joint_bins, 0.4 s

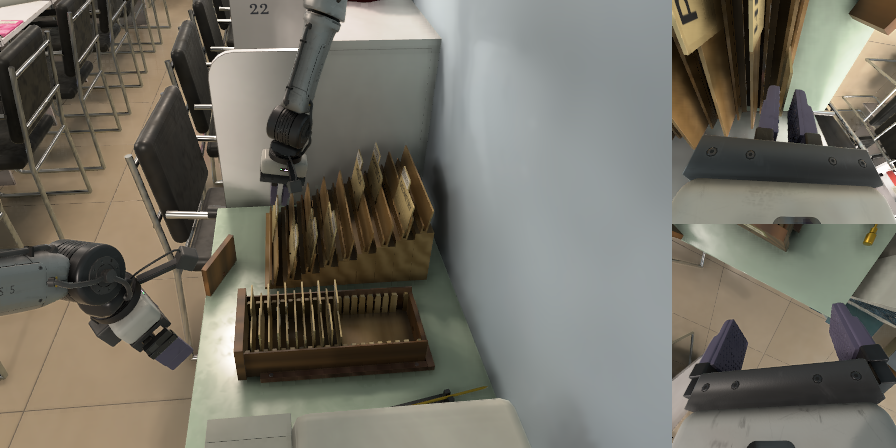R joints 56 17 -126 100 30 -39 30, 275 11 197, 2 39 -92, 100 -5 0, 94. L joints 1 68 -89 96 24 -21 29, 34 423 118, -11 -14 -98, -61 -77 18, 14. Torso joints 682. Base. Camera 800 -163 780, -56 56 -61, 70 71 1

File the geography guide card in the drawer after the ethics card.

128 128 128 128 128 128 128 255 128 120 127 116 129 131 126 37 128 128 128 128
